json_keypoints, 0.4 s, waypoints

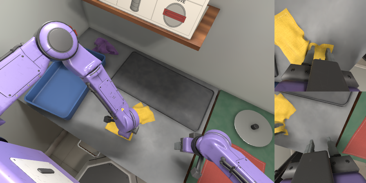R 418 -210 103, 0 20 -98, 43 -88 -18, 45. L 368 29 16, 6 1 -100, -99 -15 -6, 38. Base. Camera 219 -79 798, 40 22 -89, 55 -84 4
{"right": {"points": [417.4, -233.5, 220.2, 403.9, -181.2, 108.2, 431.9, -238.6, 96.8]}, "left": {"points": [361.1, 28.3, 135.4, 339.5, 24.7, 13.8, 397.1, 33.4, 17.3]}, "base": [0.0, 0.0, 0.000]}

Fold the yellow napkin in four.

{"right": {"points": [417.5, -233.6, 220.1, 404.0, -181.2, 108.1, 432.0, -238.7, 96.7]}, "left": {"points": [362.4, 28.7, 133.2, 343.0, 25.5, 11.8, 396.1, 33.5, 15.0]}}
